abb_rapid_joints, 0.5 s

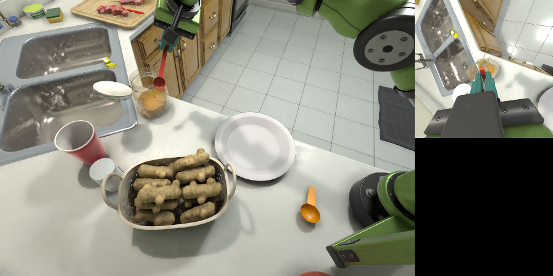R joints -40 50 -8 42 -13 67 36, 546 403 230, 44 29 -85, -24 -88 -42, 10. Camera 46 476 533, 51 -19 -84, -35 -94 0
MoveAbsJ [-40.2,49.9,-8.3,41.6,-12.9,67.1,36.4], vmax, fine, tool0;
g_MoveTo 9.7;

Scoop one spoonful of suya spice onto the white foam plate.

MoveAbsJ [-43.0,54.3,-9.8,33.8,-16.9,56.5,32.3], vmax, fine, tool0;
g_MoveTo 0.0;
